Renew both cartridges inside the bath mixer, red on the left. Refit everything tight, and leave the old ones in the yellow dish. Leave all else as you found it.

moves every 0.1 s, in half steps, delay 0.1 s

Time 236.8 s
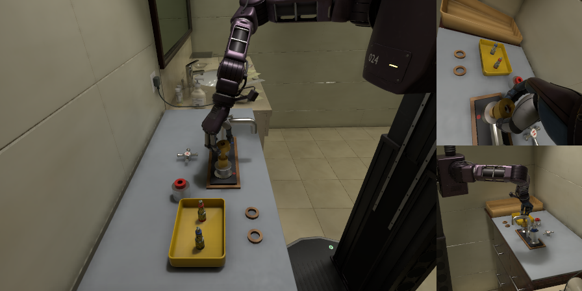C533 R500591393520597510427522435034t513515605i520561605m505561605r492535547l482535543e528509458

R501518497
R501514497
R501510497
hold
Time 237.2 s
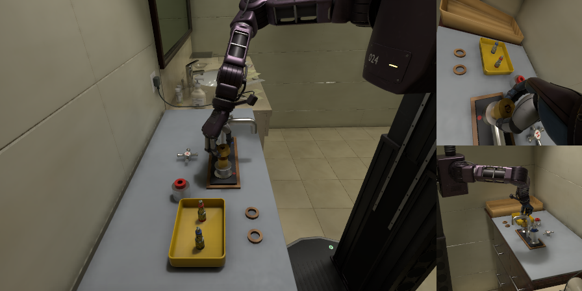C533 R500595393521597509427522435034t513515605i520561605m505561605r492535547l482535543e528511457

R502502499
R504500500
R507500500
hold
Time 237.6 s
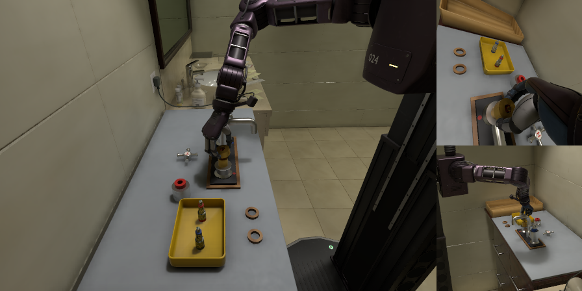C533 R500595393521597509427521435034t513515605i520561605m505561605r492535547l482535543e528512457

R504500500499500503500
R503502498497500507500
R504506500494500513500
R504506500491500520500t500513498m500494499r500501500
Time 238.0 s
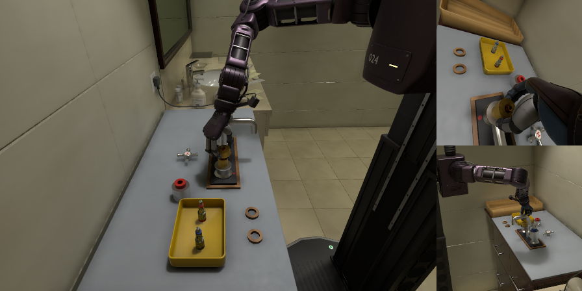C533 R500596393518598507426518435033t513515605i520561605m505561605r492535547l482535543e529512458

R502502499493500516500
hold
R502498496498500501500
hold
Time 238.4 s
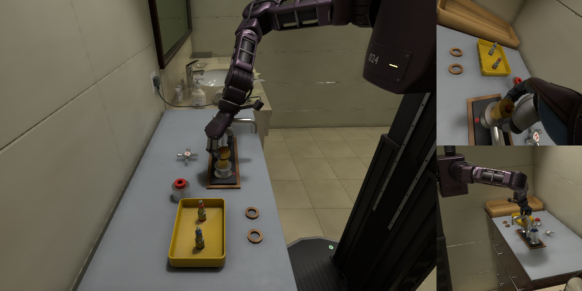C533 R500597393510599504425510434033t512515605i520561606m505561606r492536547l482535543e532516462

R502500499
hold
R502504499500500507500t501517496i499491498m500492497
R503508498495500519500t501519496i499490498m500491497
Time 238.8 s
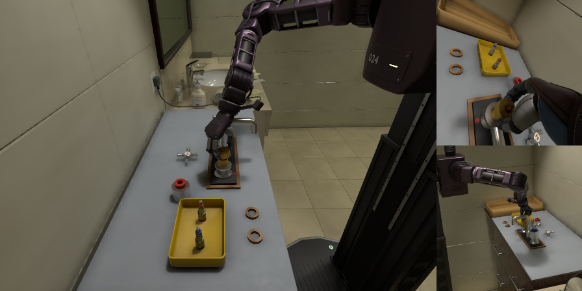C533 R500597393510599503425510434033t512515605i520561605m505561606r492536547l482535543e532516462

R503514498496500524500t501520496i499489498m500490497
R504518500
R502516499499504506500
R502508499497512499500
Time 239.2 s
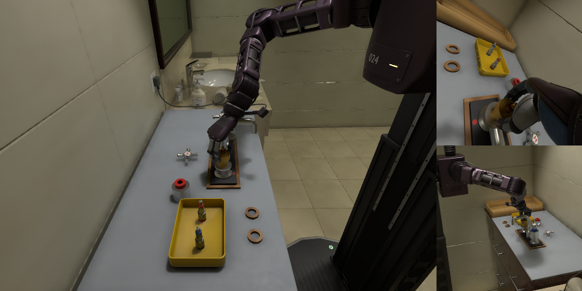C533 R500600393498600501425500434033t512515605i520561606m506561605r492536547l482535543e535523464

R502502499499526498500
R504500500499544498500t503520495i498490497
R503500498499566498500e498534482
R503500498499590498500
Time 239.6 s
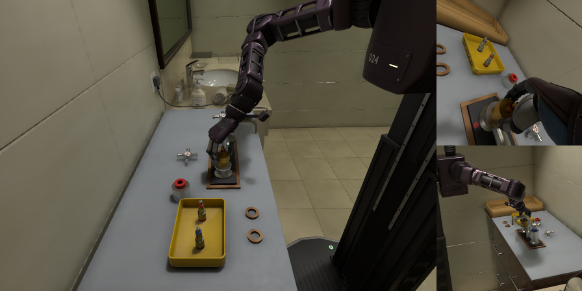C533 R500600393500600500412500452033t511515605i520560606m506561606r492536547l482535543e536527464

R503500498500598500500t504519496e479536447
R505500497500590500500e465510437
R506502494502578499500e434446412
R506502494501578497500e417398377
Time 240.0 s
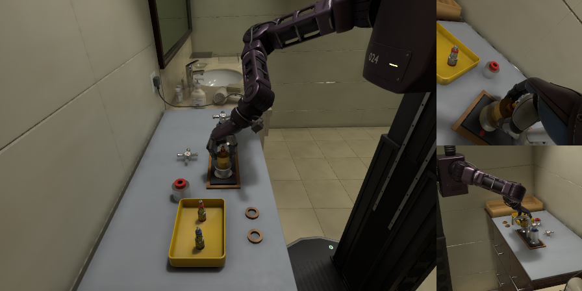C533 R500600393500600499401500511033t512516604i520561605m506561606r492536547l482535543e532532456

R503500498502592499500e424384352
R502500499504608500500t505518496i499487497m500487496e450410347
R502500499504614500500e475448372
R503500498502616499500e490472400
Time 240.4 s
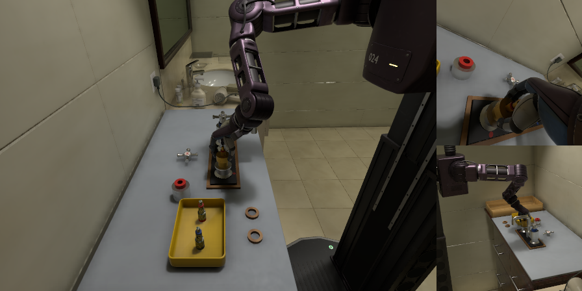C533 R500601393500600500426500568033t512516604i520561605m506562605r492536547l482535543e519514431

R503500498500616500500e498484424
R503500498500616500500e501494441
R502500496500616500500m499490497e502504450
R502500496500616500500e502510461
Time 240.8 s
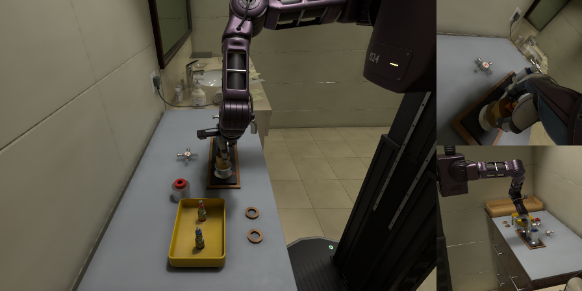C533 R501601393499600500485500599033t514515605i520561605m506560605r492536547l482535543e518510415

R502500496500616500500e503510475
R501500497499616498500e502512485
R501500497499614498500e501516497
R501500497500614500500
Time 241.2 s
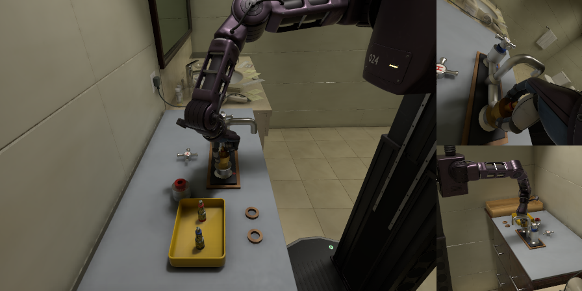C533 R501601393500600500559500581033t514515605i520561605m505560605r492536547l482535543e518512409

R501500497501612502500
R501500497498614501500e499526571
R502500499498614501500e503520588
R502500499498614501500
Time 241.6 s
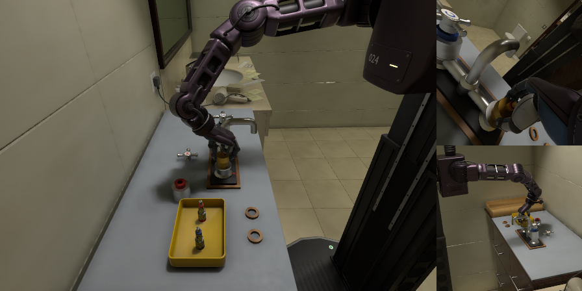C533 R501601393500600500600500507033t514515605i520561605m505560605r492536547l482535543e518516417

R502500499500614500500e513506600
R502500499500612500500e524506610
R502500499500614500500
R502500499498614501500e532490600
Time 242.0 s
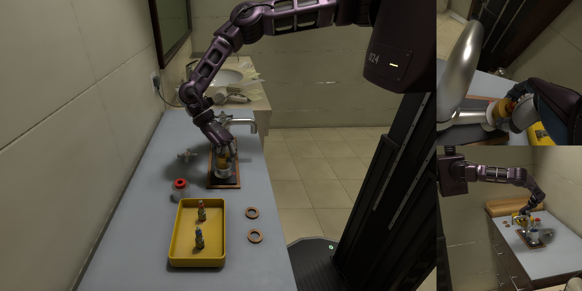C533 R500601393500600501577500436033t513515605i520560605m505560605r492536547l482535543e520517436

R502500499498614501500
R503498501498598501500
R504498500498558501500
hold
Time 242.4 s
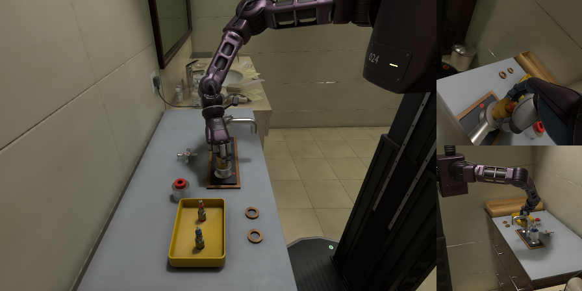C533 R500601393500600500516500401033t513515605i520560605m505560605r492536547l482535543e526514452

R503500498501502502500
hold
hold
R504500500500498500500t502517497i499491498m500492498
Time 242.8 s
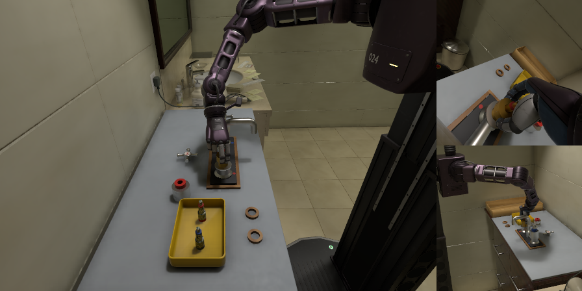C533 R500601393500600500513500401033t513515605i520560605m505560605r492536547l482535543e526512453

R504500500500494500500t501507499i499496499m500497499
R503500501500484500500t500499500i500501500m500501500
R502500499500468500500t500497500i500503500m500503500
R502500499500434500500t500495500i500504500m500504500
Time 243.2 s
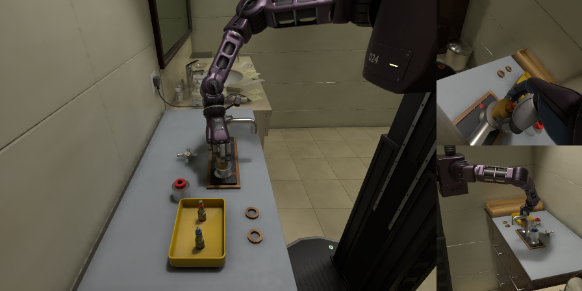C533 R500601393500600500520500402036t513514605i520562605m505562605r492536547l482535543e526513453

R502500499501404502500t500494500i500507500m500507500r500499503l500499503
R502500496500388500500t500497500m500507500
R502498496502386499500i500503500m500504500r500498506l500498505
R501498497502384499500t500501500m500501500l500499503
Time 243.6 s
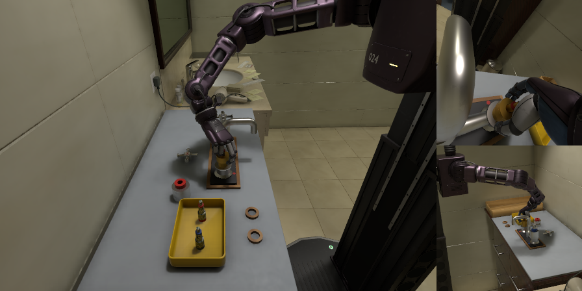C533 R501601393500600500567500426047t513509605i520568605m505568606r492535549l482534545e523518443

R502498496501384502500m500499500r500500503l500500503e482502403
R502498496501384502500r500500503l501500503e483474388
R501498497501384502500e488458385
R499496498503384501500e495460397
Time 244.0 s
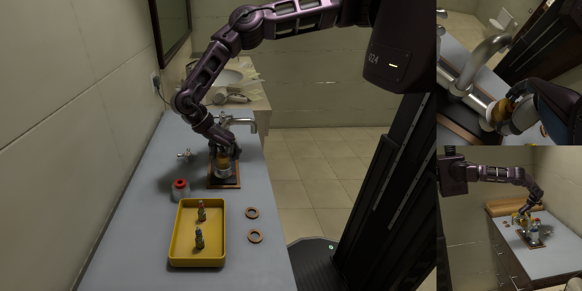C533 R501601393500600499600500504047t513510605i520569605m505569606r492534554l482533549e519519424

R500496500503382501500
R501496502503382501500e502472458
R500498500501382502500
R502500499501384502500
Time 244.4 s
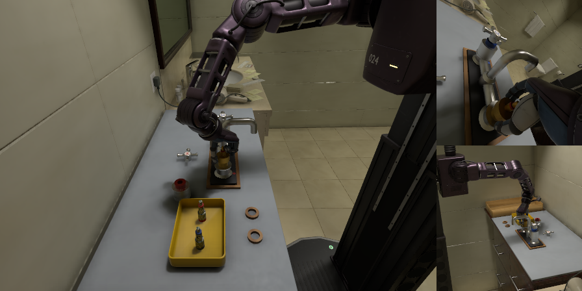C533 R501601393500600500567500574047t513510605i520569605m505569606r492534555l482533550e518512409

R502498499500384500500e499466491
R503498498502384499500e498476513
R502498499500384500500e496484528
R502500499498384501500e496488535
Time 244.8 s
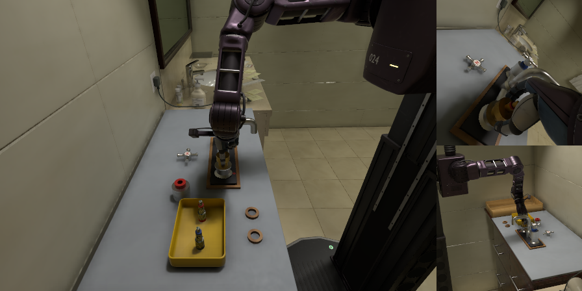C533 R501601393501600500504500600047t513510605i520569605m505569606r492534555l482533550e518506408

R501498497498386501500e496492547
R502498496500386500500e497508575
R501498497498386501500e501506584
R500500500498384501500e506508593
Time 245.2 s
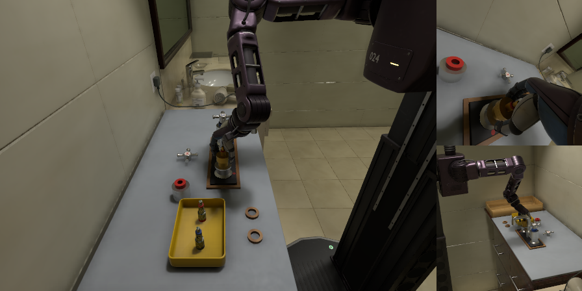C533 R501601393501600501426500567047t513510605i520569605m505569606r492534555l482533550e518505417

R502500499498384501500e514514614
R502500499498384501500
R500500500498384501500
R500496500500384500500
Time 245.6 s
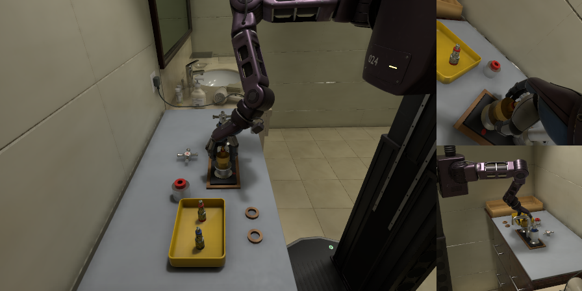C533 R501601393501600500400501504047t513510605i520569605m505569606r492534555l482533550e520507437

R503498501500384500500
R499498506498384501500e552542607
R496500505497390502500e520498540
R494498499497428502500
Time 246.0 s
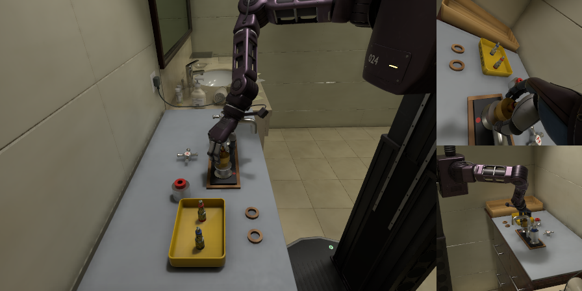C533 R501601393501600501434501425047t513510605i520569605m505569606r492534555l482533550e528510456

R495498496498470501500
hold
hold
hold
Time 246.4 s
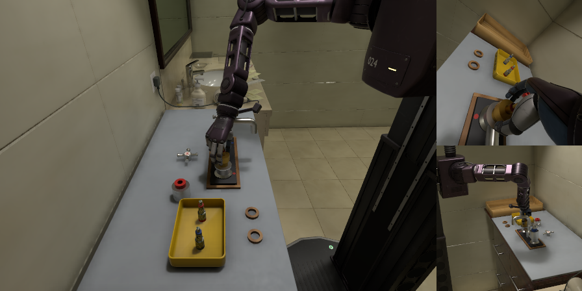C533 R500600393500600500452500412047t513510605i520569605m505569606r492534555l482533550e527507455

hold
R501500497500502500500t500505500i500495500m500495500
R502500499500504500500
R502498499500504500500i500495500m500495500
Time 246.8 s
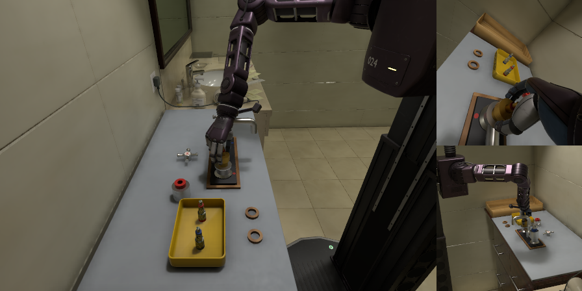C533 R500601393500600500451500413042t513512605i520566605m505566606r492534555l482533550e527508456

R502498499500506500500t500504500i500495500m500494500
R502500499500516500500t500504500i500495500m500494500e514524522
R501500497500530500500t500499500i500495500m500499500e523550533
R503500498500558500500t500506499i500499500m500498499e542590549
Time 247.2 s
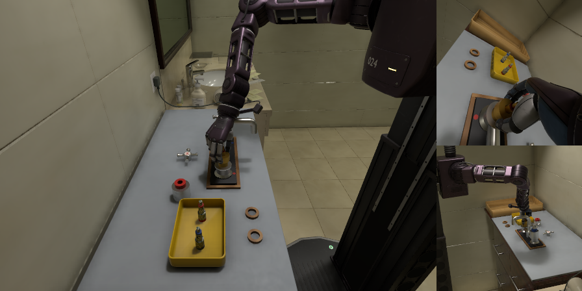C533 R500601393500600500444500417035t512514605i520561605m505562606r492534555l482533550e528509457

R503500501500588500500t502515497i499496499m500494497r500500498l500500498
R502500503500610500500t503523494i499493498m500490496
R500500500501616502500t503521495i499490498m499488496r500500497e498568471
R500500500501606502500t501519495m499487496l501500498e478538450
